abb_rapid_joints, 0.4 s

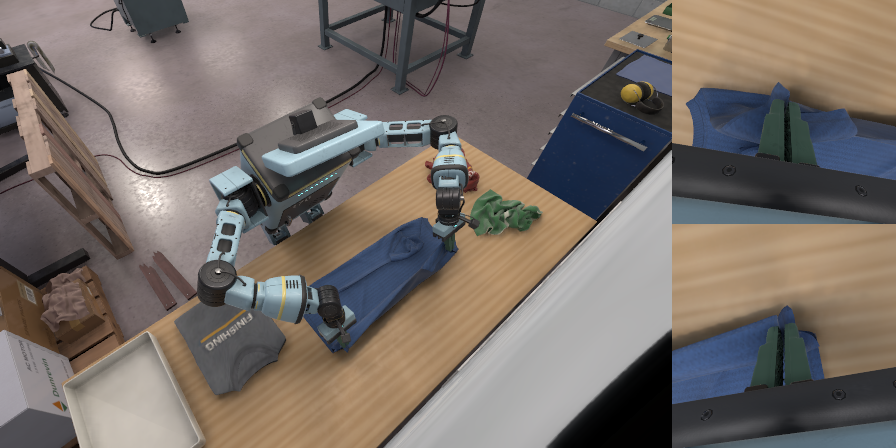R joints 131 42 -118 101 -100 60 -118, 581 -234 100, 33 0 -95, 0 -100 0, 4. L joints 131 46 -102 99 85 -76 54, 586 246 194, 31 0 -95, 0 -100 0, 3. Torso joints 412. Base. Camera 864 -454 1207, -48 36 -80, 63 78 -3
T_ROB_R: MoveAbsJ [130.6,41.7,-118.3,100.6,-100.1,60.1,-117.6], vmax, fine, tool0;
T_ROB_R: g_MoveTo 4.3;
T_ROB_L: MoveAbsJ [131.0,45.6,-102.4,98.9,85.3,-75.9,54.3], vmax, fine, tool0;
T_ROB_L: g_MoveTo 2.8;
Set_torso [412.3];
Set_base [0.0,0.0,0.0];

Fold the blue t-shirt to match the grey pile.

T_ROB_R: MoveAbsJ [125.1,35.0,-116.5,84.8,-91.2,61.0,-129.2], vmax, fine, tool0;
T_ROB_R: g_MoveTo 0.0;
T_ROB_L: MoveAbsJ [124.3,38.9,-104.8,84.8,79.7,-65.6,49.8], vmax, fine, tool0;
T_ROB_L: g_MoveTo 0.0;
Set_torso [413.3];
